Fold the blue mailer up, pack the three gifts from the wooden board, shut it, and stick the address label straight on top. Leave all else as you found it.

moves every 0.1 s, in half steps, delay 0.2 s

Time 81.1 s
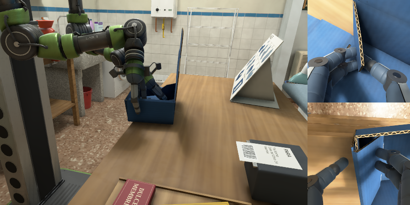C521 R488570416511599499511499599043t500474646i512535648m488533648e400521423 L511578463565572525533503406000t500506645i512490645m488494645e410523526

R503510493i500483497m500486498
R504506502i500481497m500485498
R501504509498504499500i500481496m500484497
R491502507499522491500i500481496m500485497
R475500503503544482500i500483496
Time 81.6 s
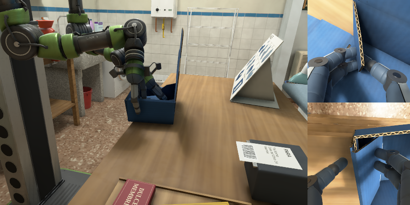C521 R489570417511599499511499599041t500473646i512532647m488530647e400521423 L511578463565572525533503406000t500506645i512490645m488494645e410523526

R463500500507558473500
R459502500511564468500
R458504502515566467500i500491497
R462506504517566468500i500494498m500493498
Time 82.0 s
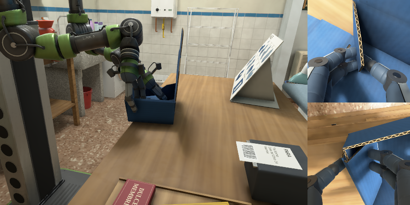C521 R486569419521598498531495595032t500473646i512522646m488523646e396522423 L511578463565572525533503406000t500506645i512490645m488494645e410523526

R467506506520566472500i500497499m500494498
R477508508525564476500i500499500
R488506508527558481500i500502501m500493498
R497506507530552484500i500508502
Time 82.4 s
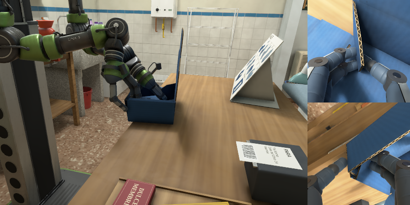C521 R480569420540592496562477575031t500473646i512517644m488525646e385523421 L511578463565572525533503406000t500506645i512490645m488494645e410523526

R504506506528544490500i500509502
R507504505525536493500
R508504501517524496500m500493498
hold
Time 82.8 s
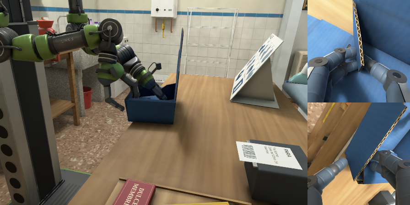C521 R478569422549587497578458547034t500473646i512522646m488525646e381523420 L511578463565572525533503406000t500506645i512490645m488494645e410523526

Ri500501500m500495499
hold
Rm500496500
Rt500505500i500495500m500499500
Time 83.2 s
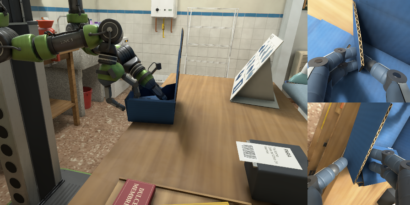C521 R479569423550586498581454536035t500473646i512526646m488524646e381523420 L511578463565572525533503406000t500506645i512490645m488494645e410523526

R502504494499500502500m500501501
R503504493499498502500t500505500m500502501
R507502494t500505500i500495500
R508500497t500502499i500499500m500498500
R509500499t500504498i500498499m500495499
R511500500
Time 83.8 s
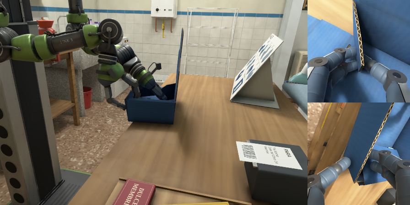C521 R479569423550587498581454537028t500478646i512520646m488526647e381523420 L511578463565572525533503406000t500506645i512490645m488494645e410523526

R511498500m500495499
R510498502t500505499i500499500m500495499
R510498502i500499500
hold
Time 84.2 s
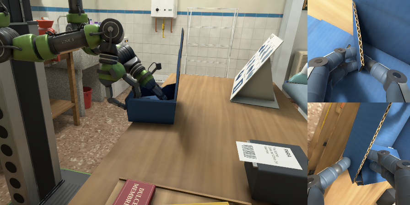C521 R480569423550587498581454537027t500478645i512518646m488525646e382523421 L511578463565572525533503406000t500506645i512490645m488494645e410523526

hold
hold
Rt500507498
hold
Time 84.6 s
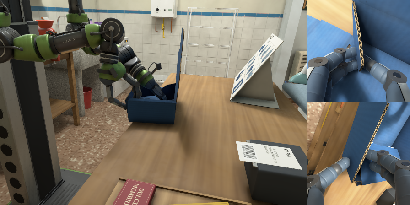C521 R480569423549587498581455537026t500477645i512517646m488524646e383523421 L511578463565572525533503406000t500506645i512490645m488494645e410523526

R507500499
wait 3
Rt500504499m500498500
Rt500501500m500499500
Rt500499500i500501500m500501500
Rt500498500i500503500m500503500
Rt500497500i500504500m500504500
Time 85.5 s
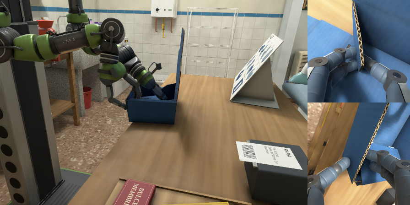C521 R480569423550587498581455537027t500477645i512517646m488525647e383523421 L511578463565572525533503406000t500506645i512490645m488494645e410523526

R504502500
hold
hold
R501504498497498501500
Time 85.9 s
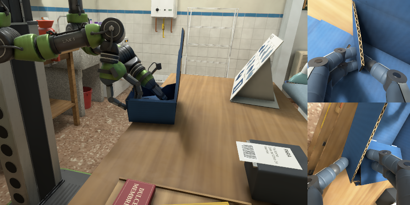C521 R481568423550587498581454537034t500474646i512521646m488529647e383523421 L511578463565572525533503406000t500506645i512490645m488494645e410523526

R496506494492490503500m500499500
R492508488484478507500
R493506486477466510500
R498504484472454515500m500496499
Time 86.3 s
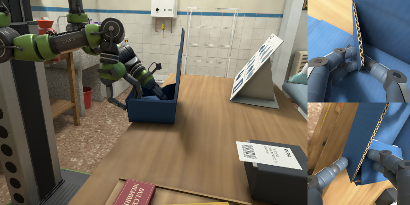C521 R480569423550587498580455539035t500474646i512521646m488530647e382523421 L511578463565572525533503406000t500506645i512490645m488494645e410523526

R506502485471446518500m500494499
R516502487473440524500
R531504489475434531500m500494499
R542508491476430538500t500498500i500501500m500497499
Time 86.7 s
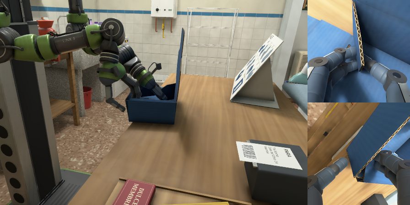C521 R479569420544590496570469565036t500474646i512522646m488532647e383523421 L511578463565572525533503406000t500506645i512490645m488494645e410523526

R554516494480428539500i500502500
R559522498485432537500t500496500i500506500m500502500
R557530504494440530500i500507501m500503501
R546534508500452522500t500497500i500507501m500505501
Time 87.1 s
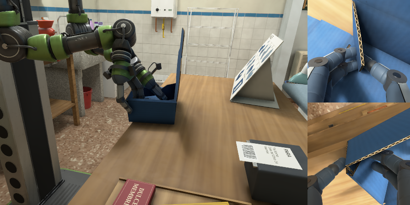C521 R485570419526597498540491591037t500472646i512524646m488528646e393522422 L511578463565572525533503406000t500506645i512490645m488494645e410523526

R529534509500472511500i500505501m500504501
R512530507496488505500t500505500i500501500m500500501
R505520504i500499500m500499500
R503514499496500500500t500505500i500499500m500499500
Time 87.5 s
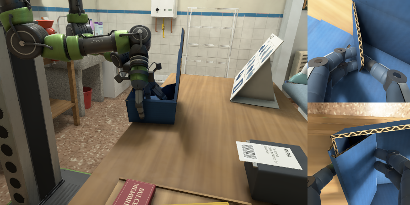C521 R492575420511599502511497599047t500469646i512533647m488533647e404520424 L511578463565572525533503406000t500506645i512490645m488494645e410523526

R502510494t500507498i500494499m500494499
R501510492t500516495i500485497m500486497
Rt500524490i500477494m500478494
R500506494m500479494
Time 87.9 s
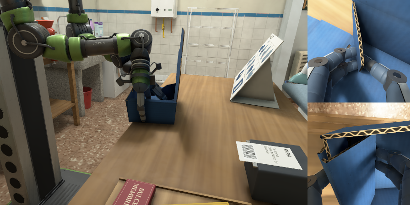C521 R493578420510599499509500600045t500472646i512535647m488533647e404520424 L511578463565572525533503406000t500506645i512490645m488494645e410523526

Rt500522492i500478495m500478494
R501504498i500478495
Rt500520493
hold
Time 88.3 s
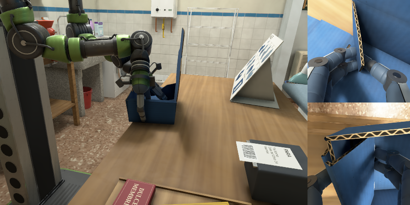C521 R493578419510599499510500600037t500477643i512531646m488530646e404520424 L511578463565572525533503406000t500506645i512490645m488494645e410523526

hold
L498514504499500502500
L500498500t500482490i500515494m500512495
L500494500500500500500t500494497i500505498m500504498
L501496498t500501500i500499500m500500499
L498500499t500502500i500498500m500499499
